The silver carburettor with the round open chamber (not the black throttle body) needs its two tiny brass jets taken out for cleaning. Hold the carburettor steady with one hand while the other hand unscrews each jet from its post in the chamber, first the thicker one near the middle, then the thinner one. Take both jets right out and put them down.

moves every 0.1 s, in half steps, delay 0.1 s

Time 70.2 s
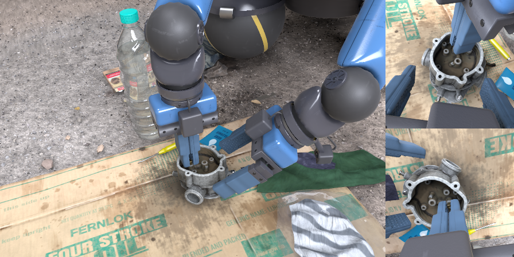C538 R488608366499600500406499467005e507520438 L501610361424564511515500599094e585525406

L477494512
L480498507
L488500503
hold
hold
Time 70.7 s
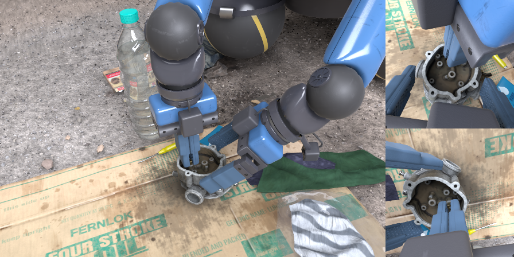C538 R488608366499600500406499467005e507520438 L497609364424564512516500599094e581522404

hold
L500500500500500500460
L500500500500500500460
L500498500500500500460
hold
L500500500500500500460
L500500500500500500460
L500500500500500500490
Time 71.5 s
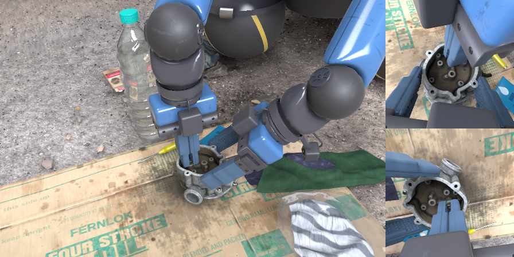C538 R488608366499600500405499468005e507520438 L497609364424564512516500599076e581522404

L500500500500500500490
L498500500500500500490
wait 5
R502500500500498500510
R504500500500498500505
hold
hold
R500498498500498498500
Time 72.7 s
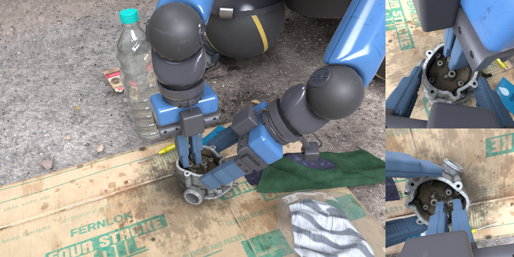C538 R489608366499600500405499468010e507520438 L497609363424564512515500599076e581522404

R500498494500506498500
R500498494500542498500
R500498496500578498500
R500498500500596500500
R502500504500600500500
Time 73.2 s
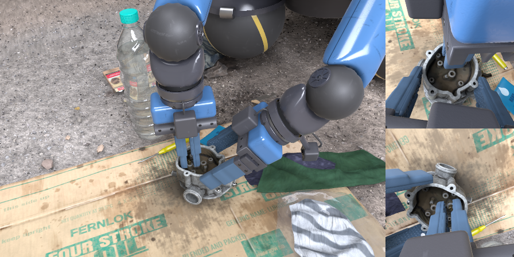C538 R488608365500600500400500498010e506518436 L496609363424564512516500599076e581522404

R502500504500602500500
R502500502500602500500
R504500498500602500500
R504500498500602500500
R502498496500602500500
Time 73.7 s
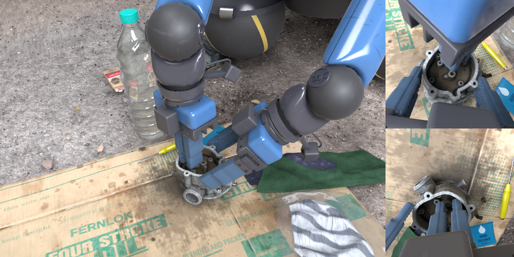C538 R489608365500600500442500581010e507519437 L496609363424564512516500599076e581522404

R500500496500602500500
R500500496500600500500
R500498498500602500500
R498498496500602500500
R498500496500602500500
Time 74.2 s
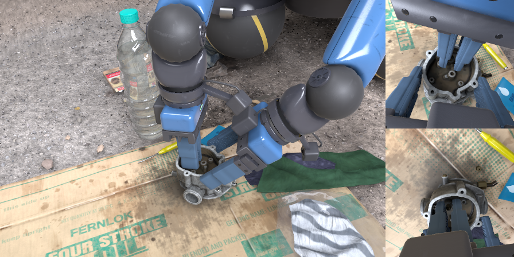C538 R489608364500600500533500594010e506518436 L496609363424564512516500599076e581522404

R498500498500602500500
R498500500500594500500
R498498498498558500500
R500498500498520500500
R500500502
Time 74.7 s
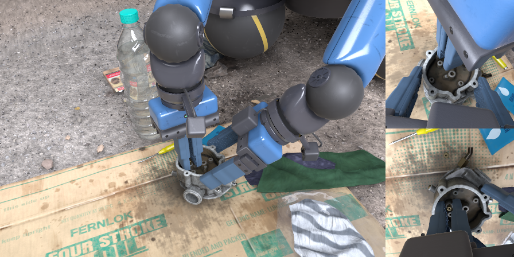C538 R489608364500600500592500539010e506517435 L496609363424564512516500599076e581522404

hold
hold
hold
R500500496502500500500
R500502494502500500490
hold
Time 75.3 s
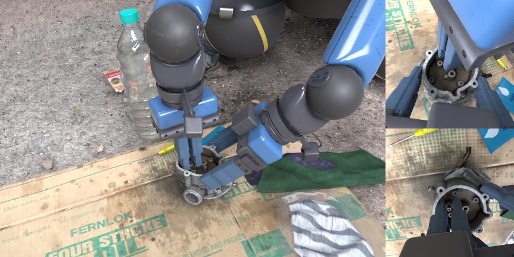C538 R489608364500600500592500538010e506516434 L496609363424564512516500599076e581522404

hold
hold
hold
hold
R500500500500492500500
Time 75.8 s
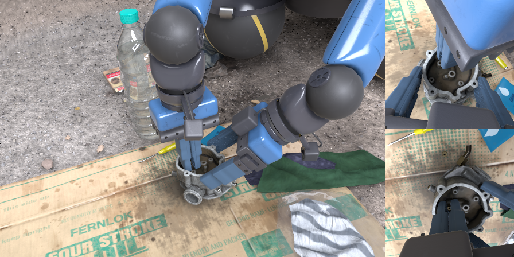C538 R489608363500600500592500538005e506515433 L496609363424564512516500599076e581522404

R502500500500454500500
R502500500500412500500
R502500502500392500500
R502500502498390500500
R500500502498390498500
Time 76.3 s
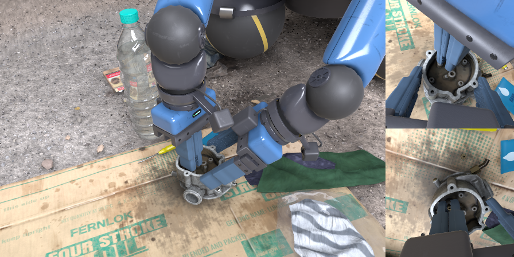C538 R489608364500600501559499581005e506516433 L496609363424564512516500599076e581522404

R500500502500388498500
R498500502500388500500
R498500500498388500500
R498500500498388500500
R496500500498388500500
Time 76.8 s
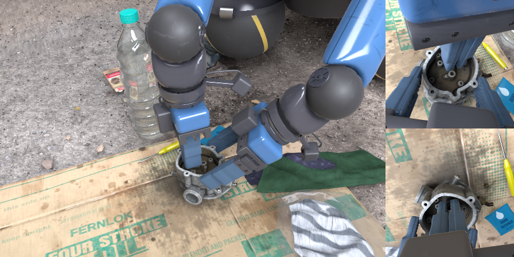C538 R489608365501600501451500587005e506518436 L496609363424564512516500599076e581522404

R496500500498390500500
R496500498498398500500
R498500498500436500500
R500500496500476500500
R500500496
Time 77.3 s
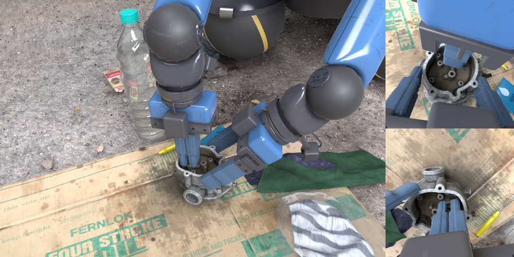C538 R489608365500600501403500526005e506518436 L496609363424564512516500599076e581522404

hold
R500500500500500500500
hold
hold
hold
R500500498498502500510
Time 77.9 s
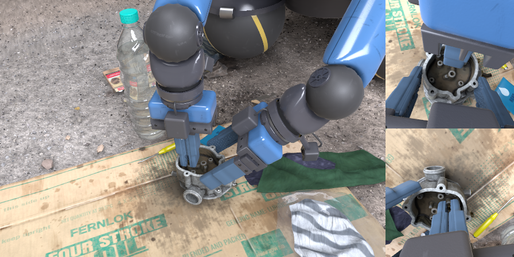C538 R489608365500600502403500524005e506518435 L496609363424564512516500599076e581522404

R500500496498510500505 L502500502
R500500496498546500500
R502500496498586500500
R502498494498606502500
R502498494500612502500
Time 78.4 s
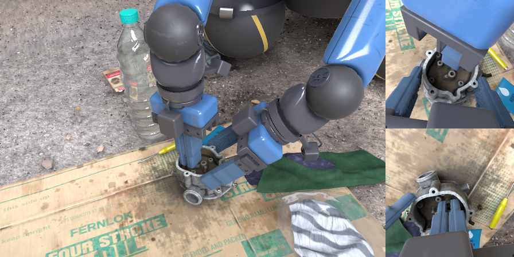C538 R489608365501600501422500563005e506518436 L496609363424564512515500599076e581522404

R500498494500612500500
R500500498500610500500
R502502498500610500500
R502500496500610500500
R500500496500610502500
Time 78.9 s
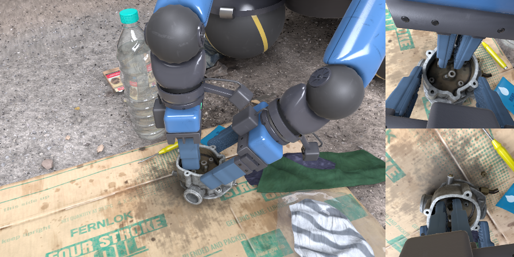C538 R489608364501600501526499596010e506516434 L497609363424564512516500599076e581522404

R498500496500610502500
R496498496500610500500
R496498498500604500490
R498500498498564500500
R498500500498512502500
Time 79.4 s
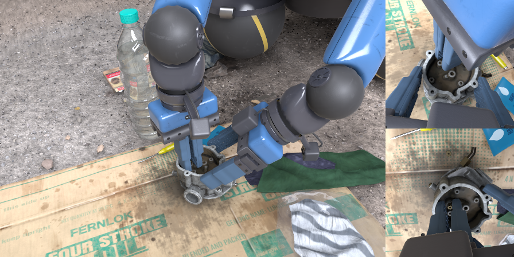C538 R489608363501600500592499540009e506515433 L497609364424564512516500599076e581522404

R498500502500456502500
R498498502500414500500
R500498502500394500500
R500500502500388500500
R498500500498388500500
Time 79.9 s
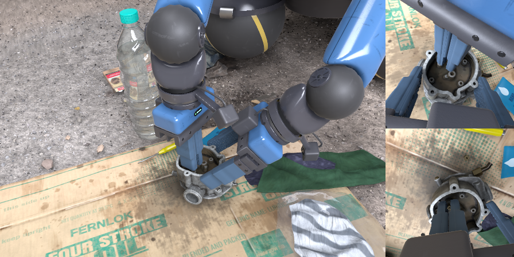C538 R489608364501600501551499586005e506516434 L497609364424564512516500599076e581522404

R498500500498388500500
R496500502498388500500
R496500500498386502500
R494500500498386502500
R494500500498388500500
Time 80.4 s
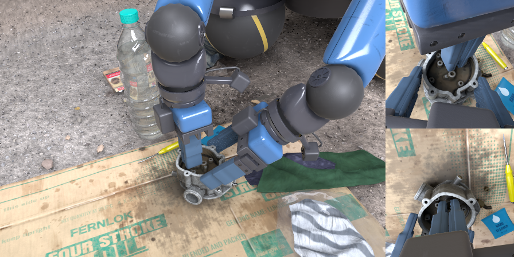C538 R489608365500600501451500587005e506518435 L497609363424564512515500599076e581522404

R494500498498388500500
R494500498498396502510
R496500496498434502505
R498500496498484500500
R500500496498542500500 L500500502
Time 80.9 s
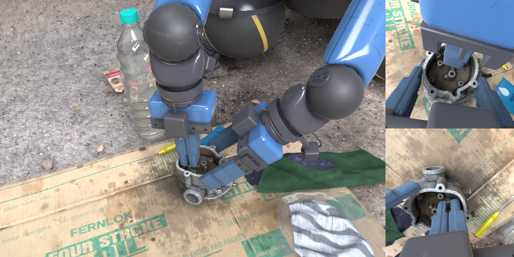C538 R489608365500600500403500526010e506518436 L497609363424564512515500599076e581522404

R500500500500586502500
R502500498500604502500
R504500498500608500500
R502500498500610500500
R502498496500610500500 L500500500
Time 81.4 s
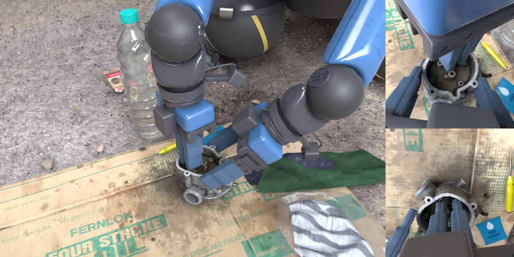C538 R489608364500600500455500589010e506518436 L497609363424564512516500599076e581522404

R502498496500610500500
R500500498500610500500
R500500496500610500500
R498500496500612500500
R498500496500610500500
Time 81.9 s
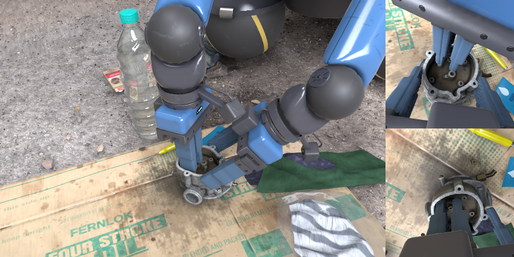C538 R489608363500600500555500584010e506516434 L497609363424564512516500599076e581522404

R496500498500602500490
R498500500500562500500
R498500500500514500500
R498500500500458502500
R500500502500414502500
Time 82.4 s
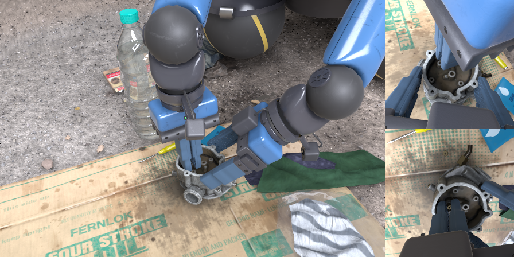C538 R489608363501600500590499544006e506515433 L497609363424564512516500599076e581521404

R500500502500394500500
R498500502500388500500
R498500502498386500500
R496500502498386500500
R496500502498388500500 L502500502
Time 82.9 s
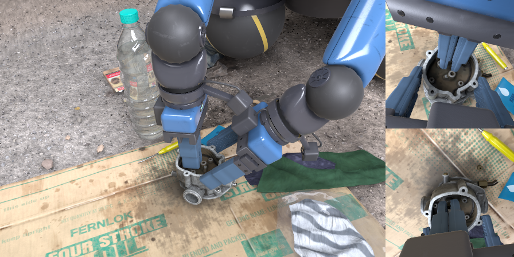C538 R490608364501600501512499599005e506516434 L496609363424564512516500599076e581521404

R494500502498388500500
R494500500498386502500 L502500502
R494500498498388502500
R494500498498388500500
R494500496498394500510
